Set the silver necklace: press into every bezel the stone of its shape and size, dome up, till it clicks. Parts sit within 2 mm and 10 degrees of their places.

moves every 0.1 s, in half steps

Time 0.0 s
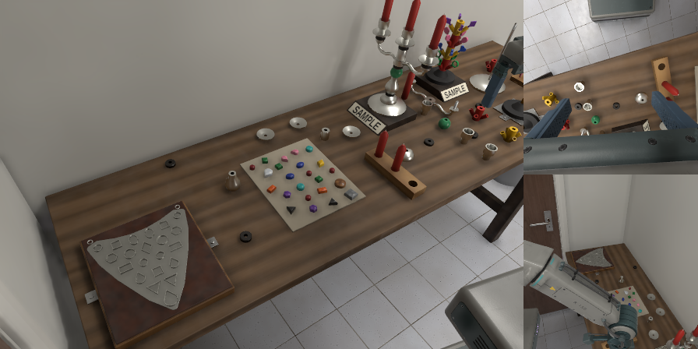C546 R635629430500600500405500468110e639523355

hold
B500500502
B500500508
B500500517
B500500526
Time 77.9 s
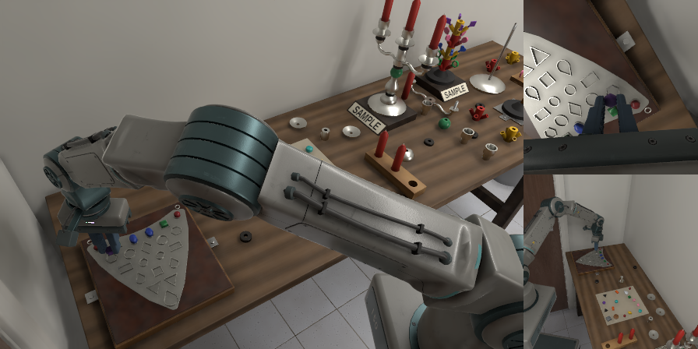C546 R428677365501600500400501500016e491575322

R496512499500500503500
hold
hold
hold
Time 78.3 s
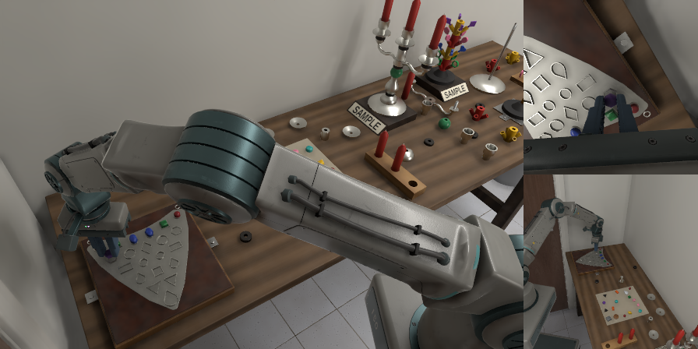C546 R427678365500600500400500500016e491576322

R502504501
R500510500500498500500
R500514500
R500512500
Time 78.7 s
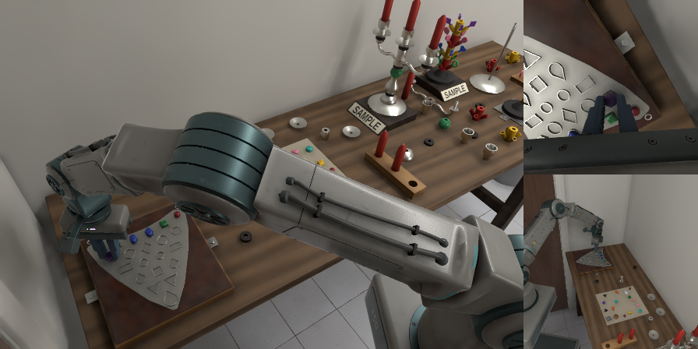C546 R427681365500600500400500499016e490577322

R500510500
R500510500
hold
hold
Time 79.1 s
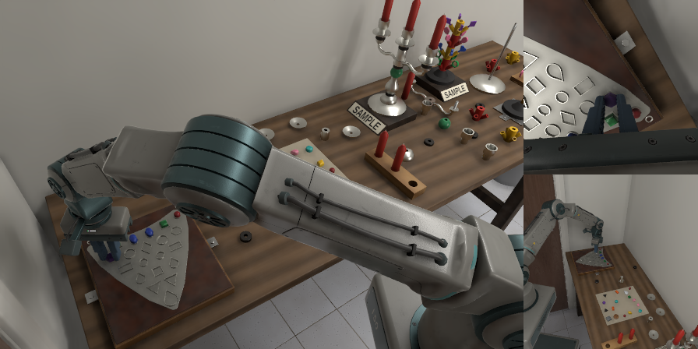C546 R427682365500600500400500499016e490578322

R502504501500500500510
R502504501500500500506
R500504500
hold
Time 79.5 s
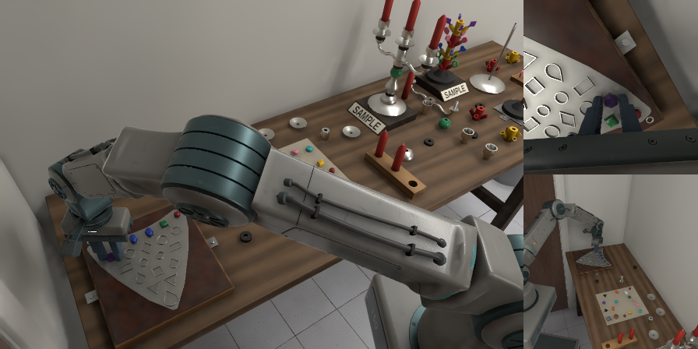C546 R427682365500600500400500499022e490578322

R500494500
R500484500
R500480500
R500486500
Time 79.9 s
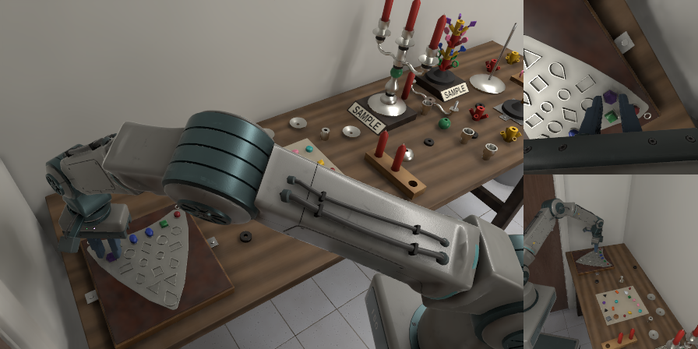C546 R427679365500600500400500499022e491577322

R500496500500500500478
R500504500
R500510500
R500516500
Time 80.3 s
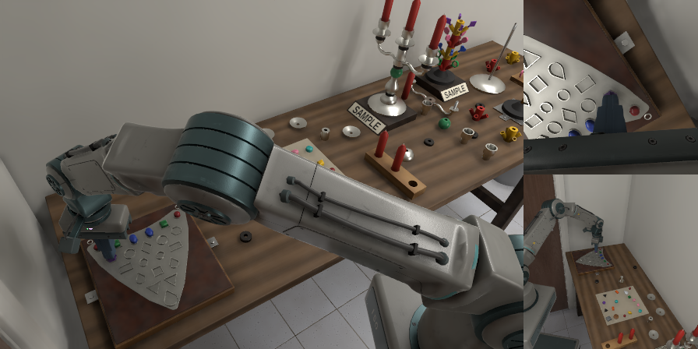C546 R427680365499600500400499499000e490577322

R500520500
R500528500
R500530500
R500530500
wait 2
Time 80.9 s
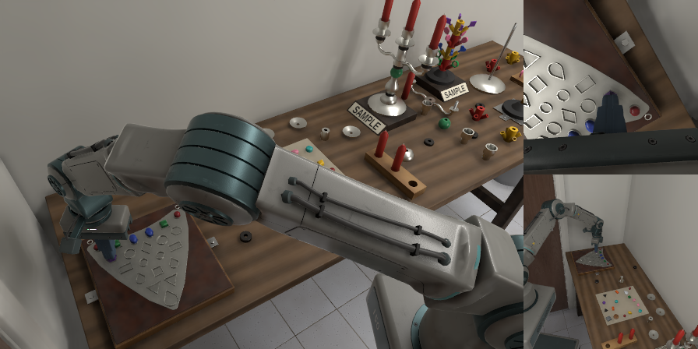C546 R427680365499600500400499499000e490577322

R500516500
R500504500
R500490500
R504476501500500500528
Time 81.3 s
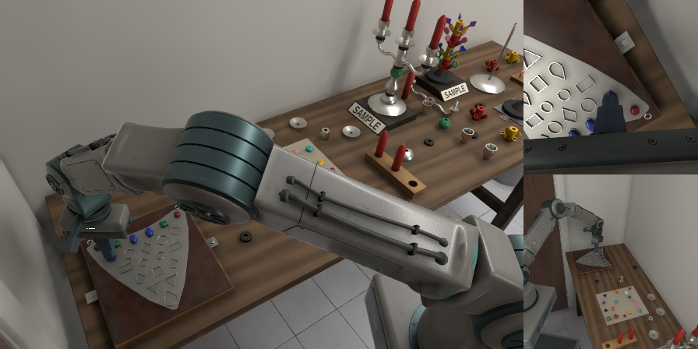C546 R427679365500600500400500499000e491577322

R520466511
R539466521500498500500e518460499
R562468535500494500500
R580470541500490500500
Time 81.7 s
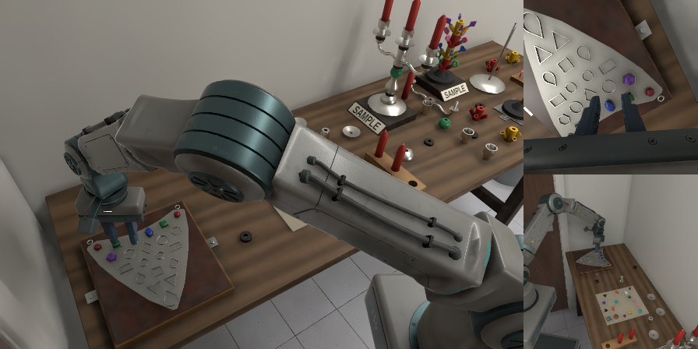C546 R437672370500600500400500496028e495568322

R591474550500488500500
R595478551500484500500
R595482551501484498500
R595484551501484498500
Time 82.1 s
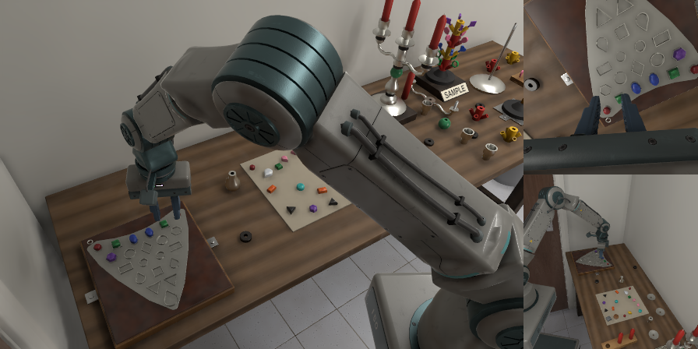C546 R458667382499600501401500485028e504556329

R595488551498484499500
R595494554498484499500
R595498554500484500500
R597504552501484498500
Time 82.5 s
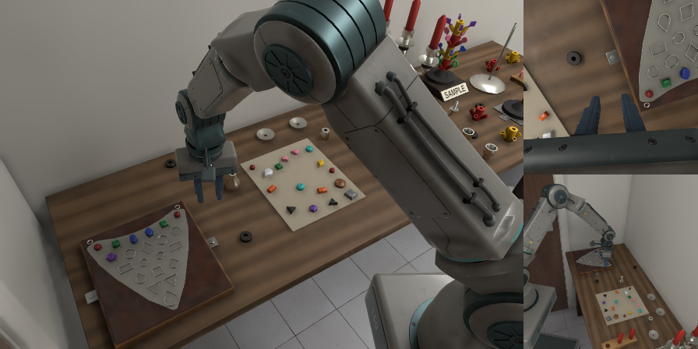C546 R478666393499600500404499473028e513549337

R597508552501484498500
R594512553500484500500
R594516553500484500500
R595520551500484500500
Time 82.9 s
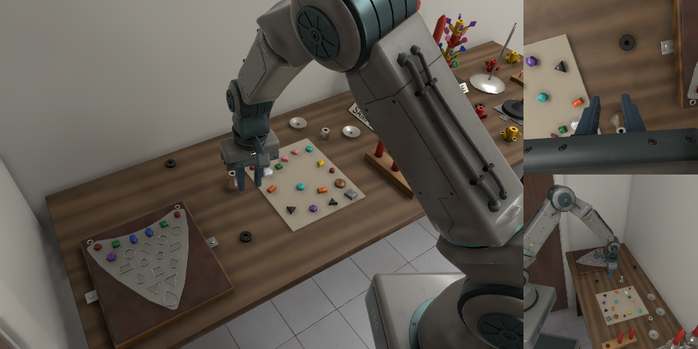C546 R499669404500600500408500462028e522546347

R594524553500484500500
R591526553500484500500
R587528548500486500500
R578530543501490498500
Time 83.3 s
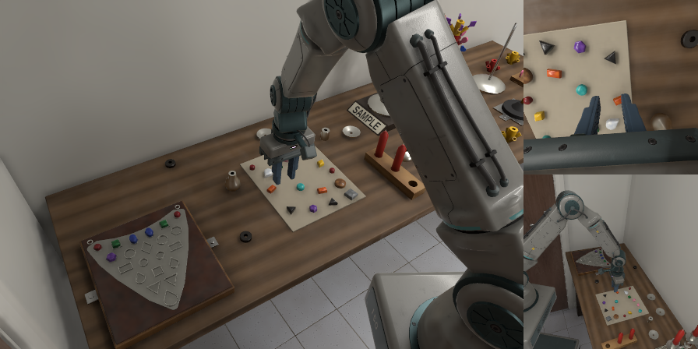C546 R519675415500600500412499452028e531548360

R565532534501494498500
R547532528
R527530514
R511524506
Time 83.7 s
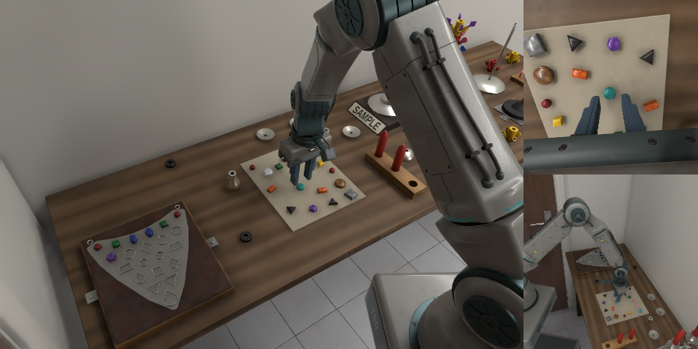C546 R528682420500600500413500450028e536551368

R502514501
hold
hold
hold
R500506500
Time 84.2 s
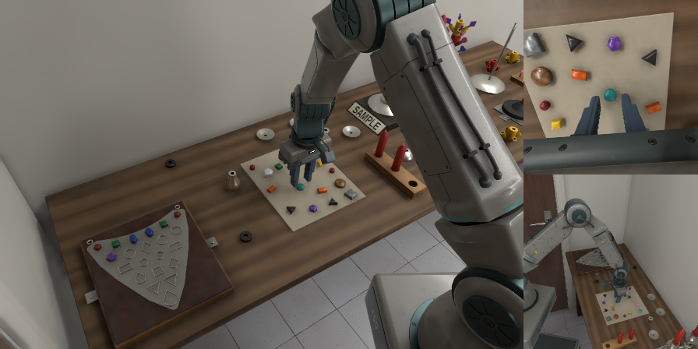C546 R528683420500600500413500450028e535553369

R501514498
R500518500
R500516500
R500512500
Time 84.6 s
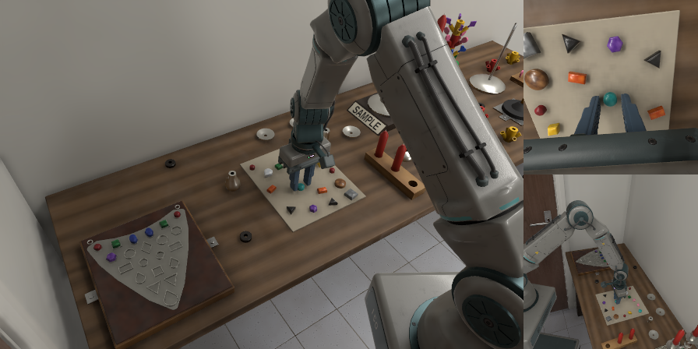C546 R528687420500600500413500450028e535555370

R500506500
R500502500
R500502500500498500472
hold
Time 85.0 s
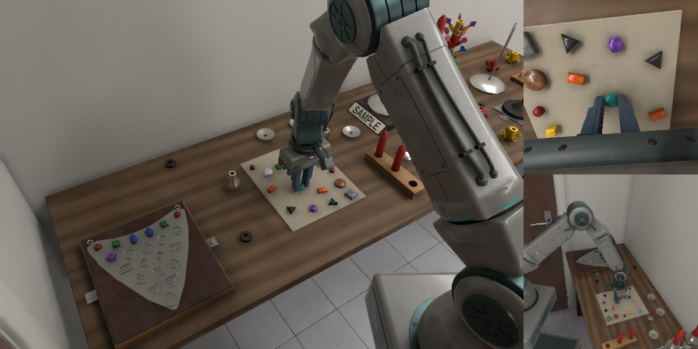C546 R528687420500600500414500450018e535555371

R500500500
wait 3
R500486500
R497472497
R483460489
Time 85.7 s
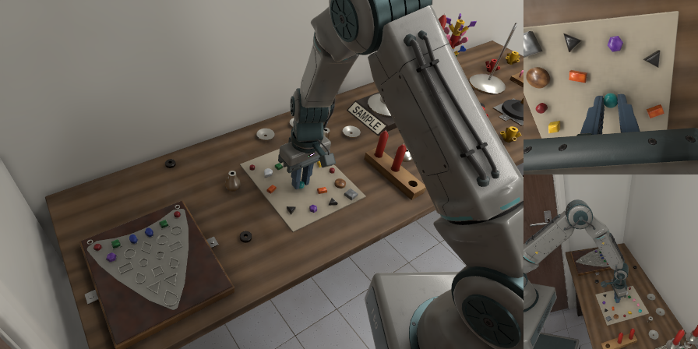C546 R528684420500600500414500450018e535553369

R465456479
R441458465
R423462453e461480443
R411466448e457484439
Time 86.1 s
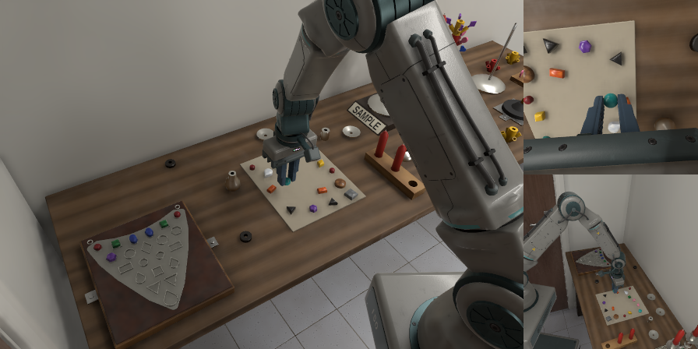C546 R516676413500600500414500450018e530548359

R406470447e460488442
R405474446
R406476444
R404480443
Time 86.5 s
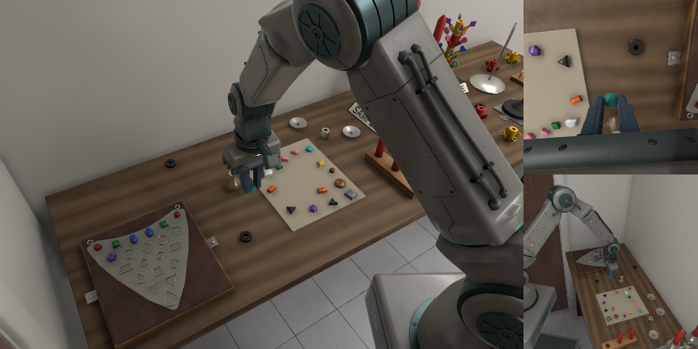C546 R495670401500600500414500450018e522546347

R403486445
R403492445499502502500
R403496445
R403502445
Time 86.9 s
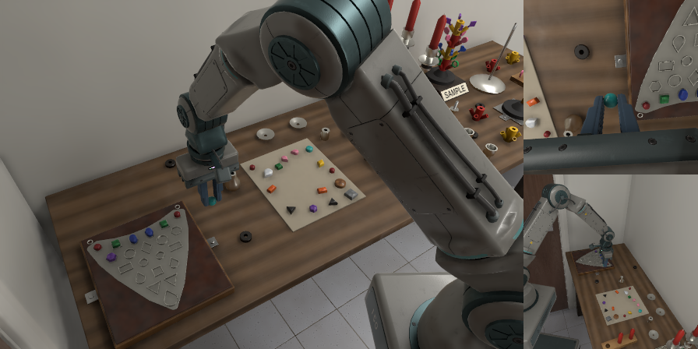C546 R474667389500600500413500450018e514549338

R403508445
R403512445500500500500
R405516446
R409520447
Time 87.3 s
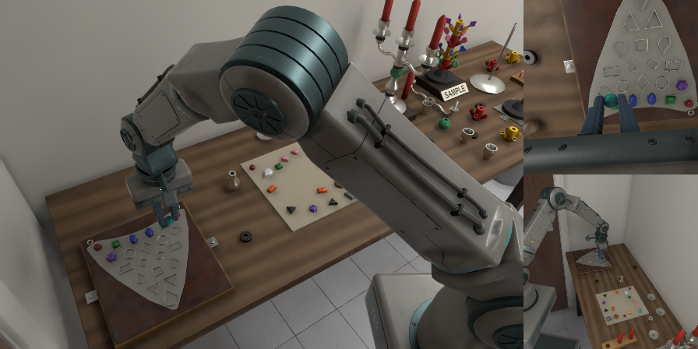C546 R453670377500600500413500450018e504556331

R415522452
R429526461
R447528470
R468526482
